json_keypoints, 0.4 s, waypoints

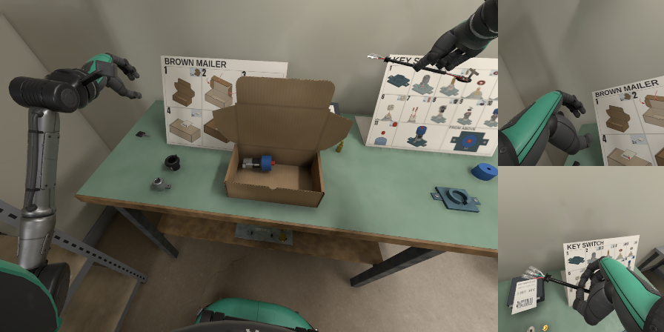R 687 -327 1090, 23 34 -91, 78 -63 -4, 0, tips 18 36 106, 20 53 108, 7 45 63, -10 43 56, -22 42 51. L 573 391 1065, 64 -12 -76, -74 -38 -56, 40, tips 15 -20 124, 23 -74 125, 6 -74 125, -10 -40 66, -21 -39 60. Base. Head 9 43. Camera 127 13 1310, 64 11 -76, 15 -99 -2
{"right": {"points": [659.0, -368.2, 1199.2, 679.1, -320.7, 1090.4, 694.6, -333.3, 1089.6], "thumb": [18.3, 36.2, 106.5], "index": [19.8, 52.6, 107.9], "middle": [6.7, 44.7, 62.9], "ring": [-10.3, 43.0, 56.2], "little": [-21.8, 41.6, 51.1]}, "left": {"points": [496.9, 405.0, 1155.9, 551.6, 379.6, 1048.0, 595.4, 402.4, 1081.2], "thumb": [15.1, -19.8, 124.0], "index": [23.5, -74.2, 125.2], "middle": [6.4, -74.4, 125.1], "ring": [-9.8, -39.9, 66.4], "little": [-21.5, -39.1, 59.6]}, "base": [0.0, 0.0, 0.000], "head": [0.149, 0.759]}

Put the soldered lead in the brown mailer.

{"right": {"points": [538.6, -333.6, 1195.2, 546.6, -280.7, 1087.3, 564.1, -290.7, 1085.6], "thumb": [19.6, 41.1, 104.5], "index": [20.2, 48.1, 105.2], "middle": [6.7, 44.8, 62.9], "ring": [-10.7, 42.5, 55.7], "little": [-21.0, 40.8, 51.7]}, "left": {"points": [496.8, 404.6, 1156.2, 551.6, 379.2, 1048.3, 595.3, 402.0, 1081.5], "thumb": [15.2, -20.3, 124.0], "index": [23.5, -74.3, 125.2], "middle": [6.4, -74.5, 125.1], "ring": [-9.9, -40.7, 66.0], "little": [-20.9, -39.2, 59.0]}, "base": [0.0, -0.1, 0.000], "head": [0.147, 0.759]}
